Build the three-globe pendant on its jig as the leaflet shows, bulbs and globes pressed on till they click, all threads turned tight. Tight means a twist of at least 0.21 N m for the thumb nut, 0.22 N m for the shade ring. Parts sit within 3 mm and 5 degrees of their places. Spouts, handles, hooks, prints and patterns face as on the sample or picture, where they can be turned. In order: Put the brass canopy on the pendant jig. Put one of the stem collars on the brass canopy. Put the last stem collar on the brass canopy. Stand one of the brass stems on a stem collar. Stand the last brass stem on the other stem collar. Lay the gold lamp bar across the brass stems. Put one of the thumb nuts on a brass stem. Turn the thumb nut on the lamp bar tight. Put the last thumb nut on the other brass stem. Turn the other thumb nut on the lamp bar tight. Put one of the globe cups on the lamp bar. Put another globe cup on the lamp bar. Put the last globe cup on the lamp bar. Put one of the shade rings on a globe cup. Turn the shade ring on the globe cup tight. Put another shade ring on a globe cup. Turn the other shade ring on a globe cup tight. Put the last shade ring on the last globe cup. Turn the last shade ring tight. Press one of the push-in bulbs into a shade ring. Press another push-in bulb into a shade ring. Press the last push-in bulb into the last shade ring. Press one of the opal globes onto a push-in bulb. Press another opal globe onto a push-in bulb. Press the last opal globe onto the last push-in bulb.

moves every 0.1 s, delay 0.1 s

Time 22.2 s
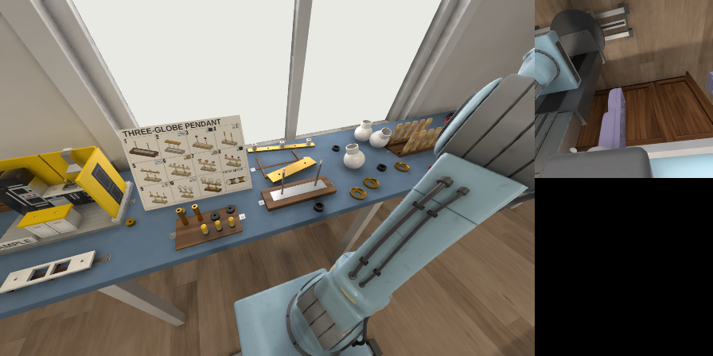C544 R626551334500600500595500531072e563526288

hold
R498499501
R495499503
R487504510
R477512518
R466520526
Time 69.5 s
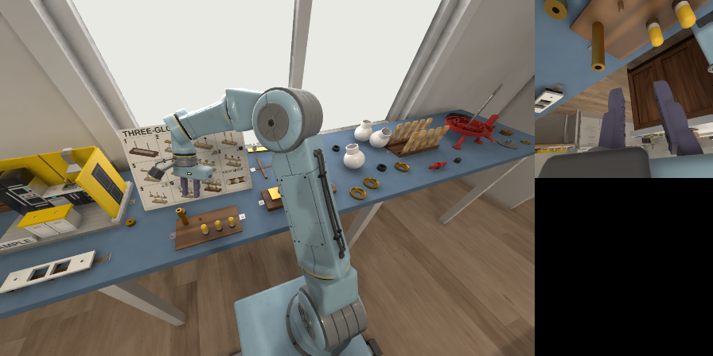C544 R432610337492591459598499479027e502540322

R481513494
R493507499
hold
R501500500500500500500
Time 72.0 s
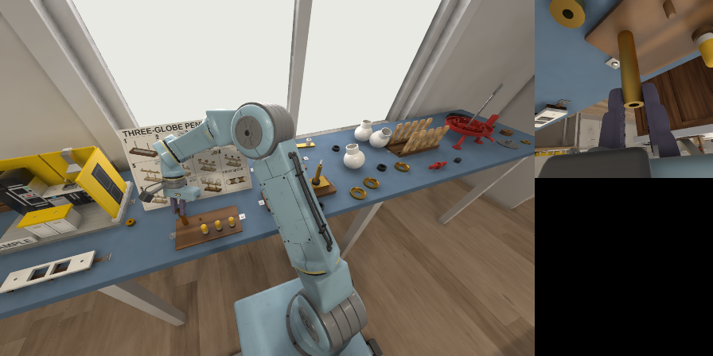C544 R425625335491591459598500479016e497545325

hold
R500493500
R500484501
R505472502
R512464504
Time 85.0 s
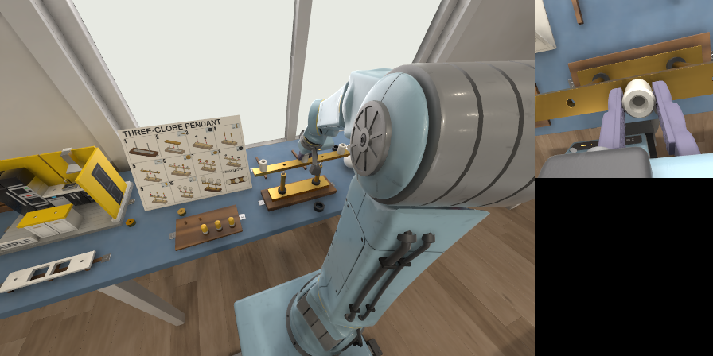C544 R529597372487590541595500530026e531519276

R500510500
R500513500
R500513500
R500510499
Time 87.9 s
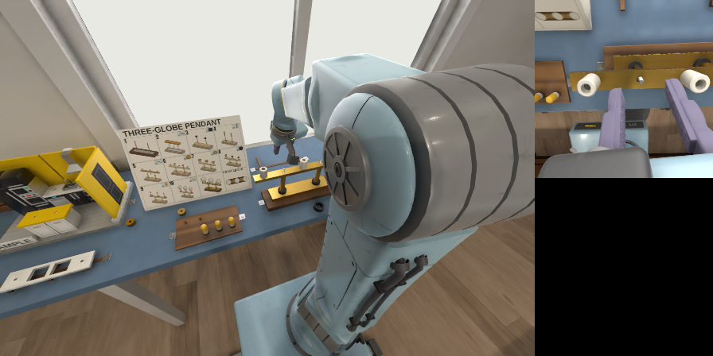C544 R502588365490594531586492551037e526520273

R451519488496487495500
R458518489496489496500
R462517490496489496500e516510549
R460519490496488496500e505512549
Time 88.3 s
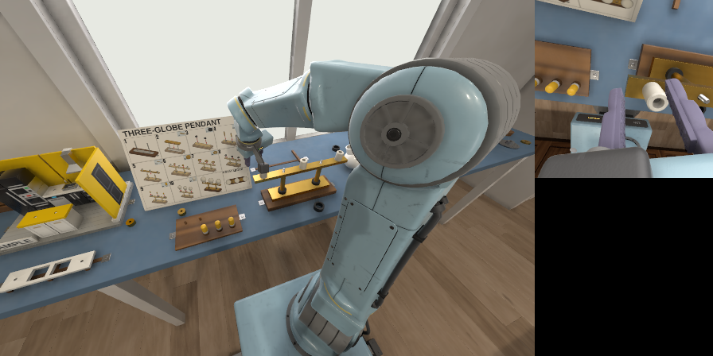C544 R481596360493597523574490567037e537522293

R460520490496488496500e494514546
R458522489496488496500
R455525488495487496500
R451527487494486496500
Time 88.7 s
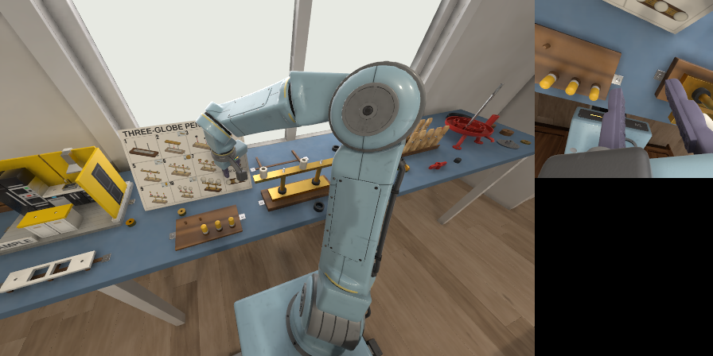C544 R463605355495599516559490580037e531529313

R449529487494485497500
R447531486495485497500e459530539
R447532486495487497500e455533534
R448533486495488498500e453534528
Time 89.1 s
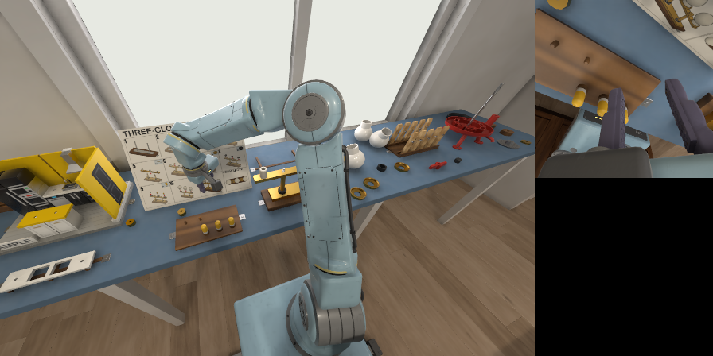C544 R440618350499600506540495591037e513542329

R453532488496490499500e456532520
R459530489497492499500e461530514
R473522493
R485514497
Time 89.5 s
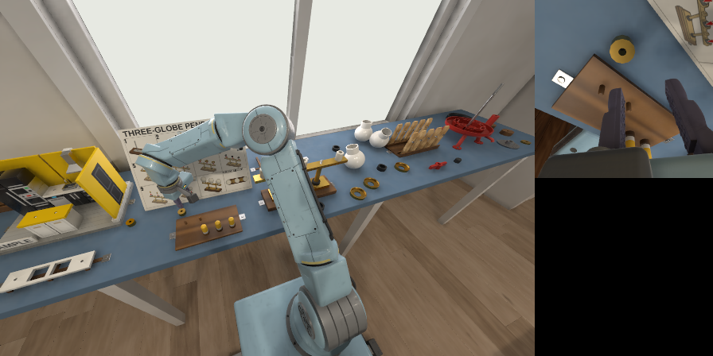C544 R421632344501600500527499596037e496555336

R494506499500500501500
hold
R501500500
hold
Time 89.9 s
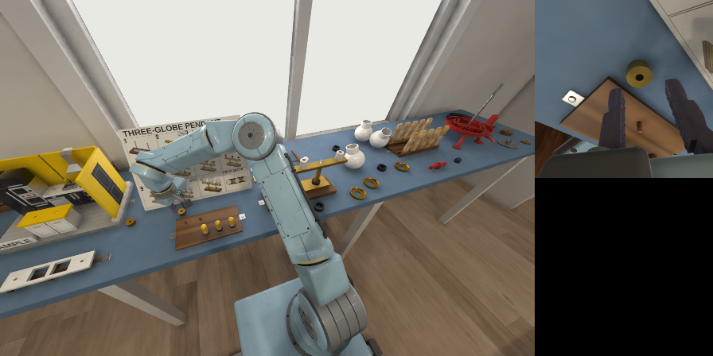C544 R418635344500600500527499596037e494556336

hold
R500505500500499500500
R501513500
R500518500
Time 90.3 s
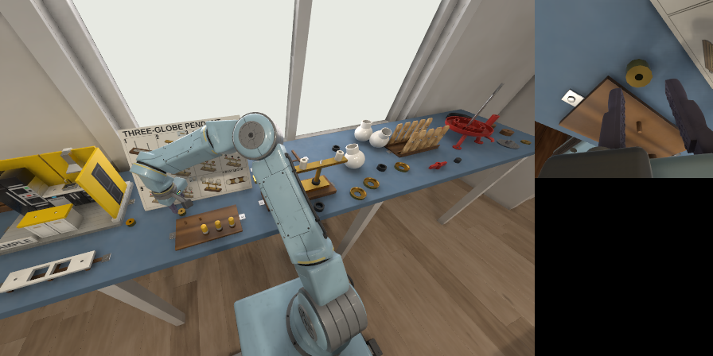C544 R418636344500600500526499597037e494557337

R500519500
R500514501
R501506503
hold
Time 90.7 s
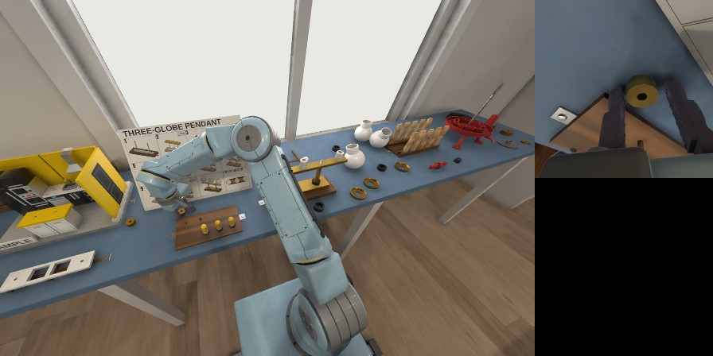C544 R419643344501600500526499597037e493559339

hold
R500500500500500500472
hold
hold
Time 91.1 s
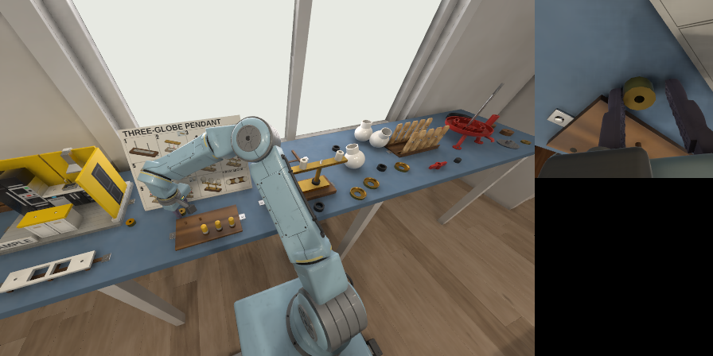C544 R419643345500600500526499597034e493559339

hold
hold
hold
hold
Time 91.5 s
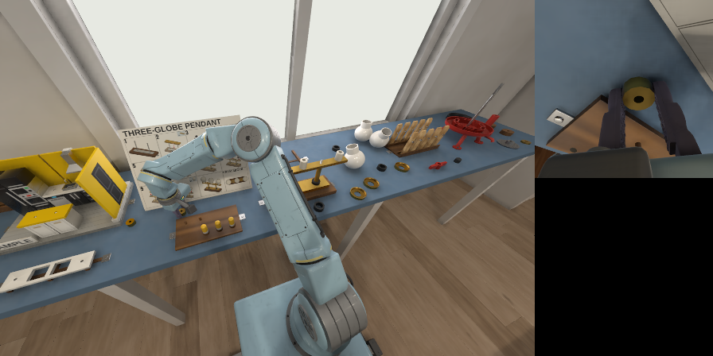C544 R419643345500600500526499597026e493559339

hold
R501492500500499500500
R504482501500497500500
R515468504500494500500
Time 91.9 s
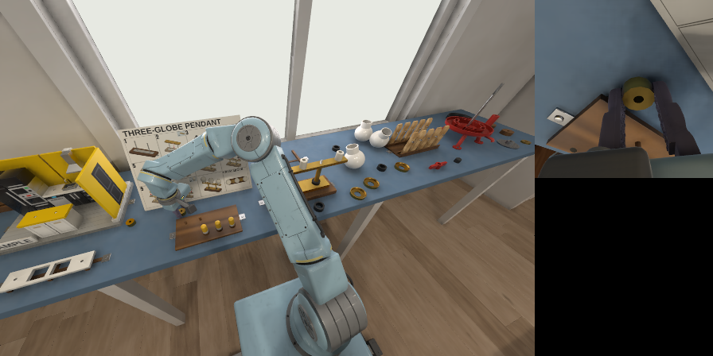C544 R419641345500600500525500597026e495557338

R527458507500490500500e532477494
R538454510500485500500
R545456511500483500500
R549459512499481500500
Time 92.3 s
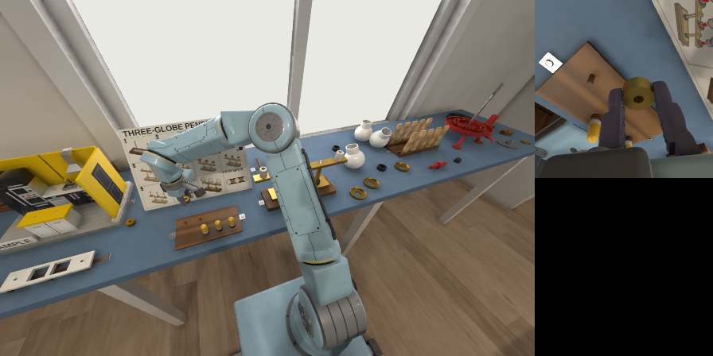C544 R432623348500600500507500600026e511546333

R552462513499480499500
R554465514500478499500e549480483
R556467513500477500500e549483481
R558470515500477500500e547486479
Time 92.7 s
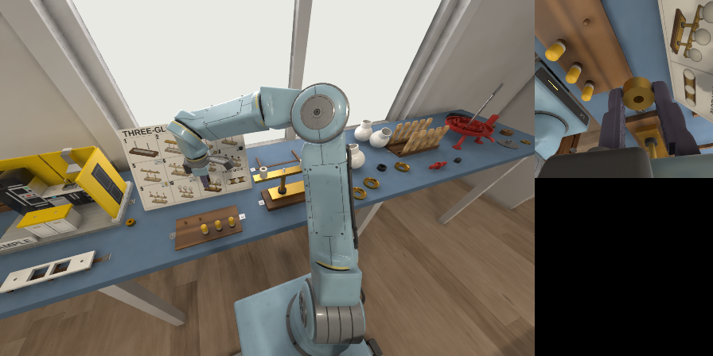C544 R455607354500600500476500597026e533537326

R558473515500477500500e544489478
R558477515500476499500e542492479
R559479515500476499500e540495481
R560482516500477500500
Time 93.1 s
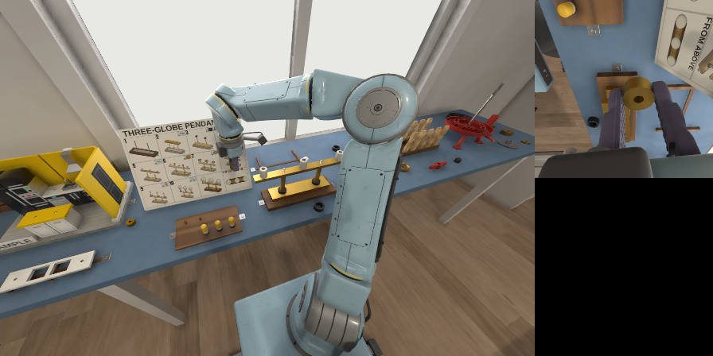C544 R480595360500600500444500583026e551533316

R562485516500477500500
R564489516500477500500
R564492517500477499500e539509489
R564496517500478499500
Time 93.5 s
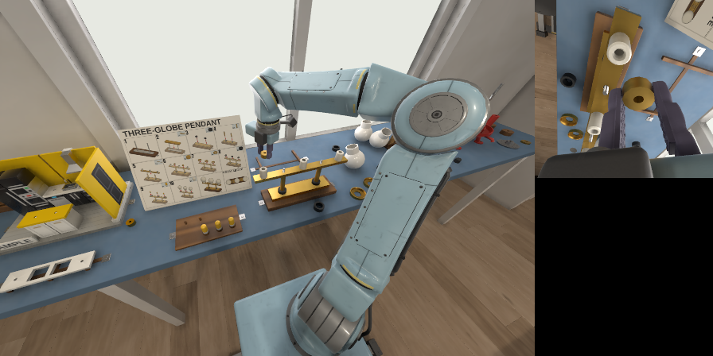C544 R507589366499600500420499559026e568535309

R564500517500479500500
R564506516500480500500
R562512516500482499500
R556519515500485499500e530518498
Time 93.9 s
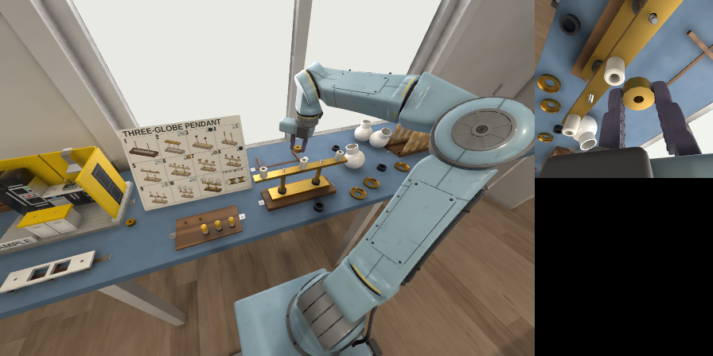C544 R535590373499600500405499532026e583540305

R548525512500488500500
R532525508500493500500
R515519504500497500500
R504511502
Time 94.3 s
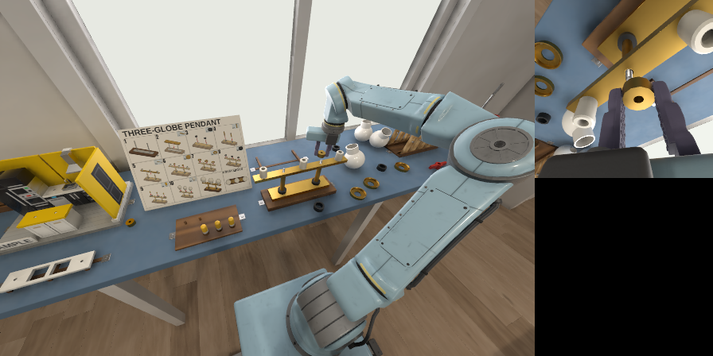C544 R553600377499600499402500518026e592547306

hold
hold
hold
R500503499500500499500
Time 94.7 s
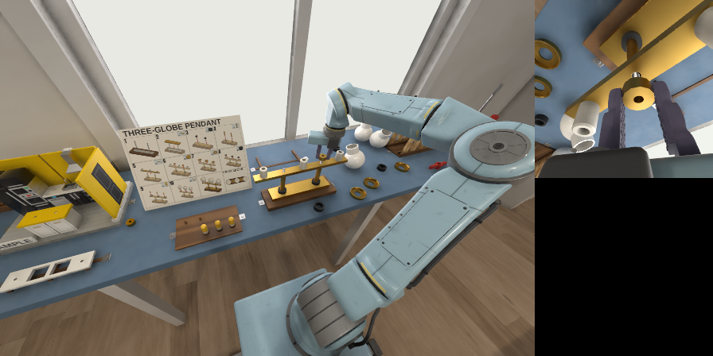C544 R554602378499600499402500517026e592547306

R499506499
R499508500
R500508500
R500506500
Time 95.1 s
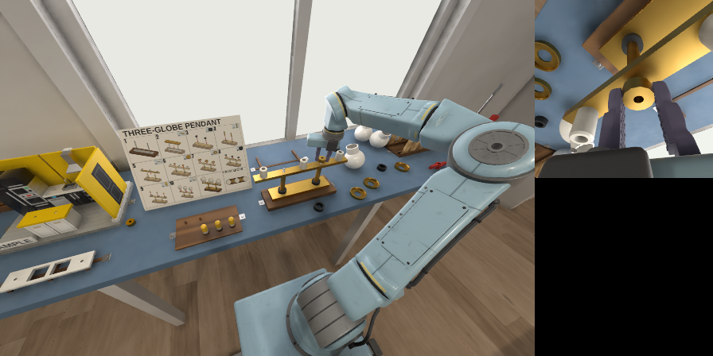C544 R553605377500600499402501517026e593548307

hold
hold
R500500498500517500500
R499500497500535500500
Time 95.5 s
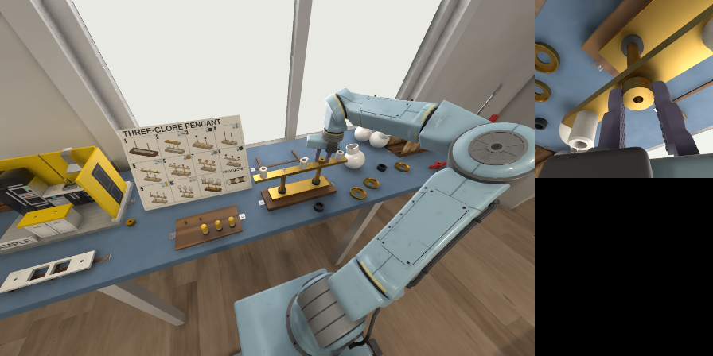C544 R553606377500600499404500527025e593547306

R498501496499545500500e477478490
R497501496499549500500e469473487
R496501496500551500500e474479490
R495501497500551500500e480485494
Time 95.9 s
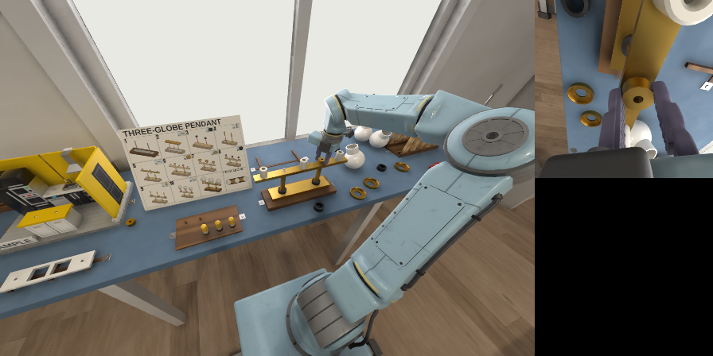C544 R552606375500600499445500584025e583538302

R494501498500552500500e481487496
R494501499499553500500e480489497
R494501501499553500500e479490499
R494501502499554500500e479491500
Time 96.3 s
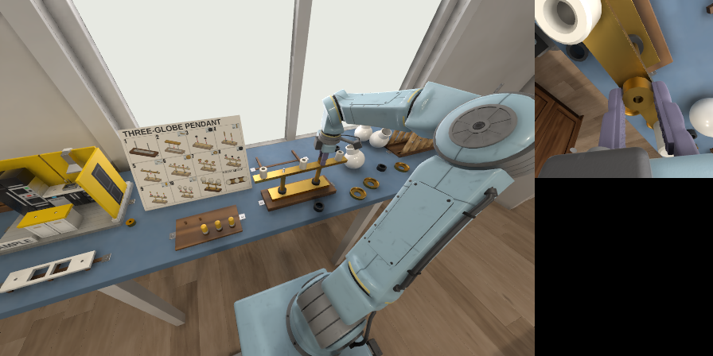C544 R550606375499600499521501598025e574533300

R494501503499554500500e480492501
R495501504499554500500e481493502
R496501505499554500500e483494504
R497501506499554500500e485496505
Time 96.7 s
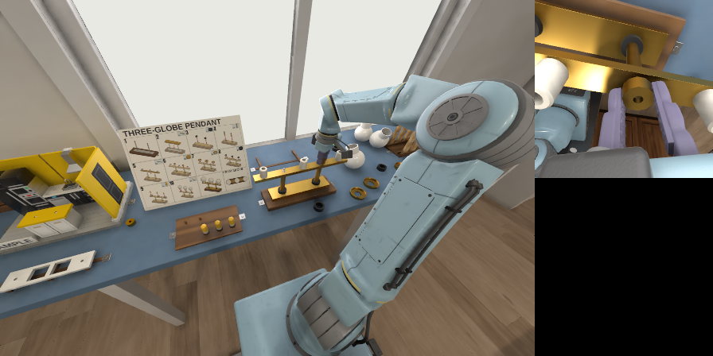C544 R548606376499600500586501552025e566530301

R498501506499553500500e486497505
R499501507499553500500e487498505
R500501507499554500500e489499505
R502501507500554501500e490499505
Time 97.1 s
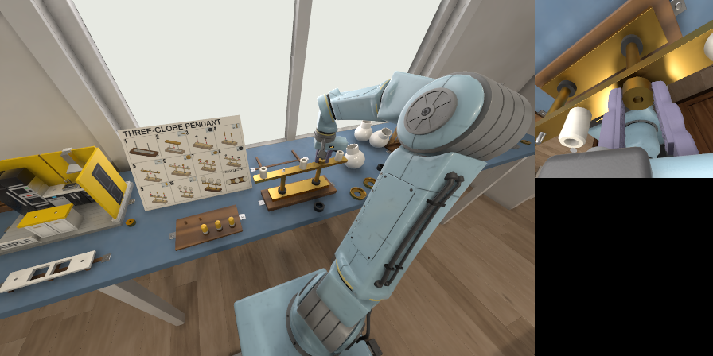C544 R547606379500600500597500474025e559529302

R503501506500554501500e491499504
R504501505500554500500e492499504
R505501504500553500500
R505501504500553501500
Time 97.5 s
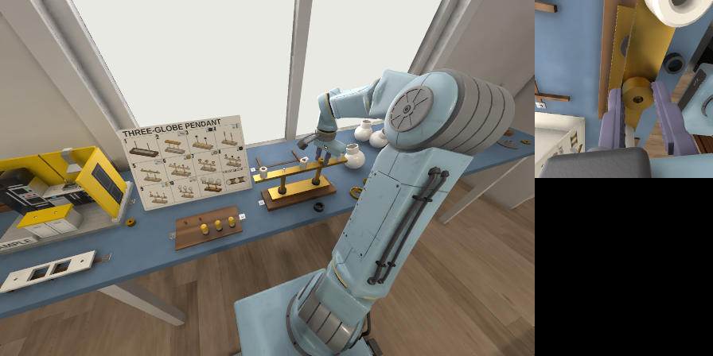C544 R549606381500600500548500412025e555528304

R506501502500554500500
R506501501500554500500
R506501500500554500500e495499500
R506501499500554500500e496499499
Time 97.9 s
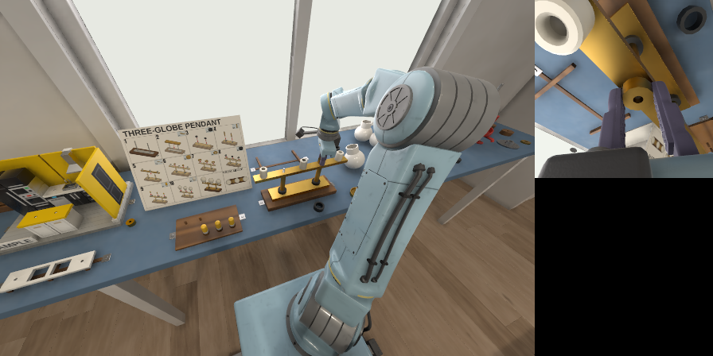C544 R551606381500600500469500405025e552527304

R505501497500553500500e494498498
R505501496500554500500e492498497
R504501496500554500500e492498497
R503501495500553500500e492498497
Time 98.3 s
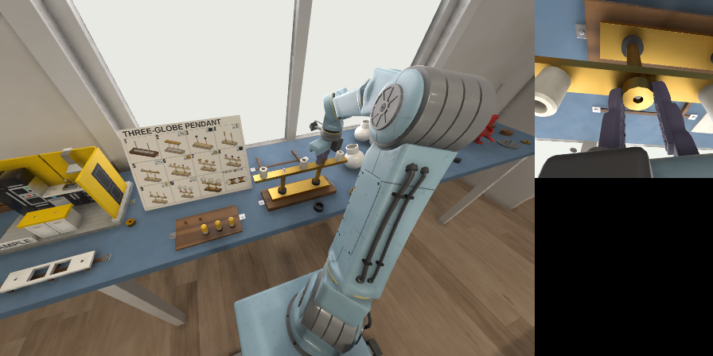C544 R553606379500600500410500456025e549526303

R502501495500552500500e493497496
R500501495500547500500e494498497
R500501496500538500500
R500501498500521500500
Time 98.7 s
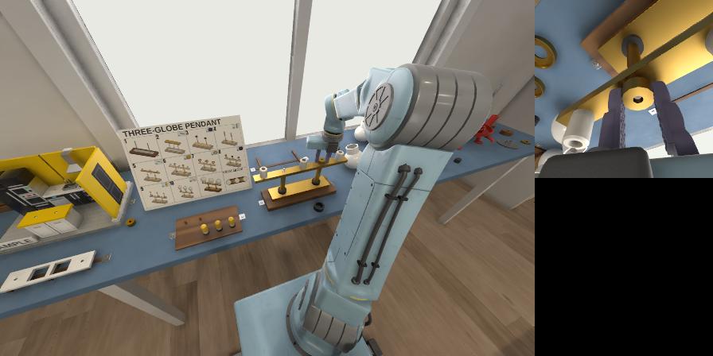C544 R553606377500600500403500524025e546525302

R500501499500507500500
hold
hold
R500500500500500500500
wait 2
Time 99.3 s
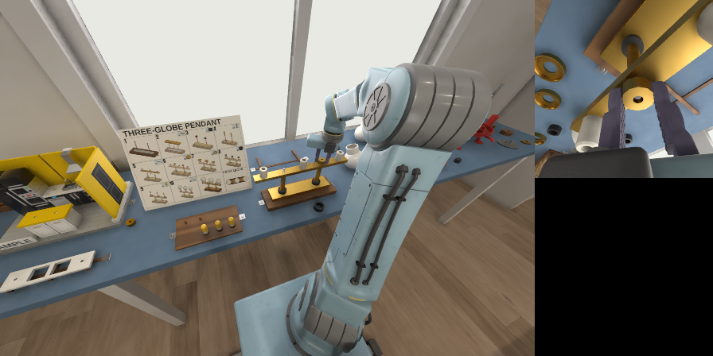C544 R553606377500600500405500531025e545525301

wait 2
R500500500500499500511
hold
R501501500
hold
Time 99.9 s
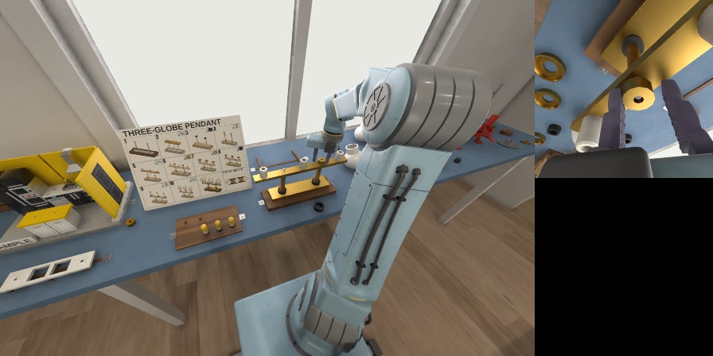C544 R554606377500600500405500530036e545525301

R501501501500494500500
R503501502500481500500
R503501504500466500500
R502502506500455500500
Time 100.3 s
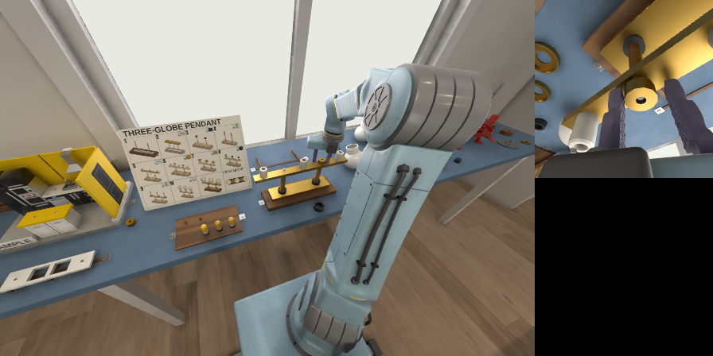C544 R555606378500600500400500502036e547526302

R499502508500449501500
R497501508500447501500e511504506
R495500507500446500500e511504505
R494500505500447499500e509503504
